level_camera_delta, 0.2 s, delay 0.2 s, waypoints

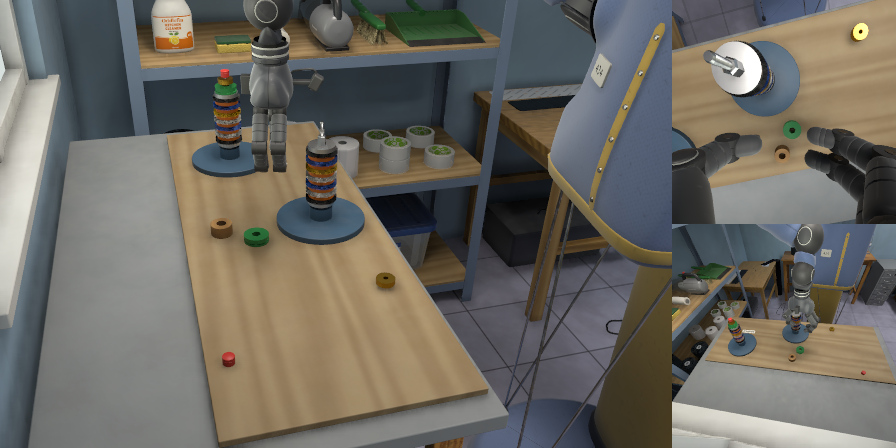R -96 504 1063, 1 100 0, -1 0 -100, 51, tips 0 -37 161, 15 36 162, -15 36 163. Base. Camera 668, 1 51 86, 100 -2 0

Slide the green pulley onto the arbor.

R469596480499521501501t500500500i500500500m500500500 B500500500
